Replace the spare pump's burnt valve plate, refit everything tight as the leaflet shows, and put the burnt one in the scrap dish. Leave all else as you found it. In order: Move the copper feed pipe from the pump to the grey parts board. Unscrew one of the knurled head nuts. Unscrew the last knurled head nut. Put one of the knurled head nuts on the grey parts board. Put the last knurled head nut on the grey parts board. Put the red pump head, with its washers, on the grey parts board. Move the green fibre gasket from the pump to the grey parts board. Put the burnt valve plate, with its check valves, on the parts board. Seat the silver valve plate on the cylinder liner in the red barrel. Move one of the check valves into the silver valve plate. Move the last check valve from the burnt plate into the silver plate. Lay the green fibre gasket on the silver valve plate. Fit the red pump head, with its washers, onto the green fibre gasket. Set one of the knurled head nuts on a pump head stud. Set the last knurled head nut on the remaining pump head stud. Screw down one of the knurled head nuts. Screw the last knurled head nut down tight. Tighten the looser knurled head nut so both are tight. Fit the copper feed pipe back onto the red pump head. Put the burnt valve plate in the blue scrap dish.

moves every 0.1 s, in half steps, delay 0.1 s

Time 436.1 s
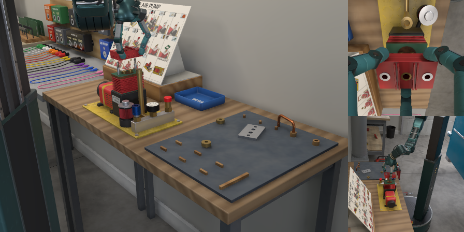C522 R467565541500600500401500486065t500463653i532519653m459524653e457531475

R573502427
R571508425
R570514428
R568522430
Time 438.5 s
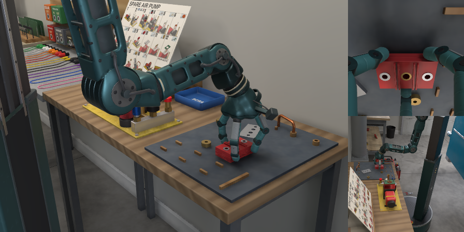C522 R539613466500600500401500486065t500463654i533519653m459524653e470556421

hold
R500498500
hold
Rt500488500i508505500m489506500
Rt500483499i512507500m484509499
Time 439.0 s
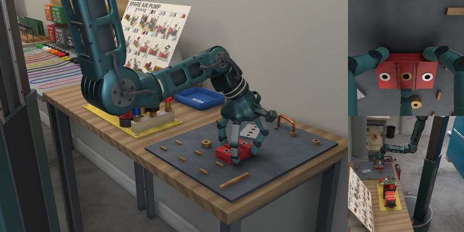C522 R539614466500600500401500486065t500463654i533519653m459524653e470556421

Rt500482499i512507500m484509499
Rt500492499i506503499m491505499
Rt500503499i499500499m501500499
Rt500507500i497498499m504498500
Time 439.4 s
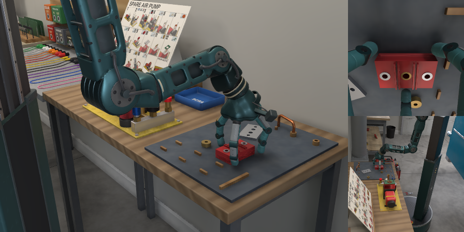C522 R539614466500600500401500486097t500445653i544525653m443533653e470556421

Rt500507500i497498500m504498500
hold
Rt500502500m502499500
hold
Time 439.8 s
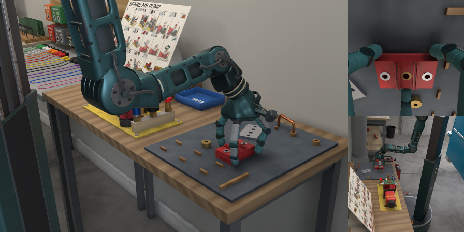C522 R539614466500600500401500486086t500453652i540523653m448530653e470556421

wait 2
R499478503t500505500i496497500m505497500
R495454506m509495500
R479442521501496497500m510494500
R464442539501492497500m510494500
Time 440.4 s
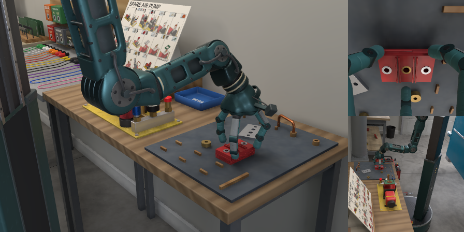C522 R538607467501600500401501486076t500457652i537521653m454527653e470556421

R449448552503490495500t500504500i494497499m504498500
R440450563502490493500t500515496i481489494m516491496
R436454568503488495500t500499500i501500500m503498500
R437454568505488494500t500495501m502499501
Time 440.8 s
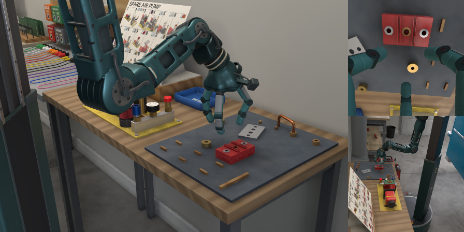C522 R527596479506600502403506478052t500467651i526515650m466519651e468556423

R437454568505488494500
R435454567503488495500
R436452568503488495500
R437454568503488495500
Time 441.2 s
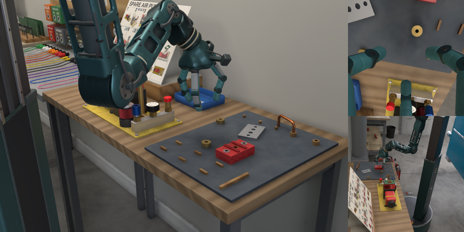C522 R513586494511599505405512469066t500459653i536521653m464521653e468555430

R437454568505486494500
R437454566504486492500
R437454566502488493500
R436454568503488495500
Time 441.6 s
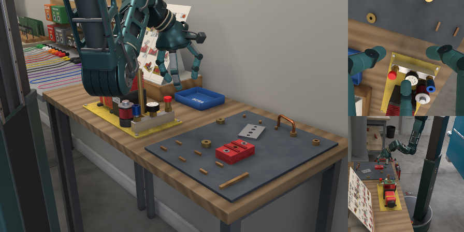C522 R499575509516598509410518461066t500459653i536521653m464521653e465552441

R434462569505488494500
R432470572505488494500
R430480572504486492500
R430490572504486492500
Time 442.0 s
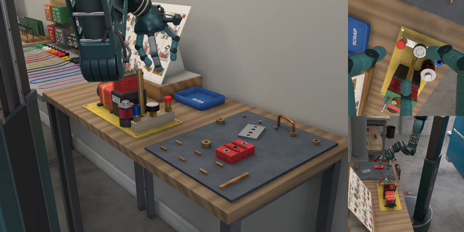C522 R485568525520597513415523453066t500459653i536521653m464521653e460547453

R429496575504486492500
R429498575504486492500
R429500575504486492500
R434500569505486494500
